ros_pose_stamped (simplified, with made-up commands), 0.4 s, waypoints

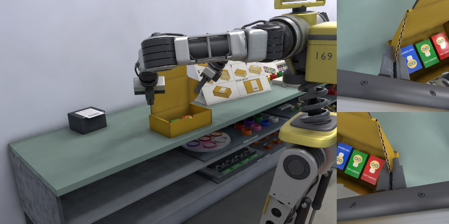R 460 -29 133, 58 18 -80, 33 -94 2, 2. L 519 205 134, 43 -43 -80, -73 -68 -3, 2. Base. Camera -337 1086 487, 62 -72 -31, -77 -64 -7
right_pose: {position: {x: 0.4599, y: -0.0295, z: 0.1329}, orientation: {x: -0.933, y: -0.163, z: -0.317, w: 0.042}}
right_gripper: {position: 0.0023}
left_pose: {position: {x: 0.5188, y: 0.2054, z: 0.1335}, orientation: {x: 0.867, y: -0.382, z: 0.299, w: 0.114}}
left_gripper: {position: 0.0024}
base: {forward: 0.0000, left: 0.0000, turn_left: 0.000}

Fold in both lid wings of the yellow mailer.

right_pose: {position: {x: 0.4531, y: -0.0108, z: 0.1280}, orientation: {x: -0.934, y: 0.035, z: -0.356, w: -0.023}}
right_gripper: {position: 0.0000}
left_pose: {position: {x: 0.5034, y: 0.1915, z: 0.1278}, orientation: {x: 0.914, y: -0.191, z: 0.353, w: 0.061}}
left_gripper: {position: 0.0000}
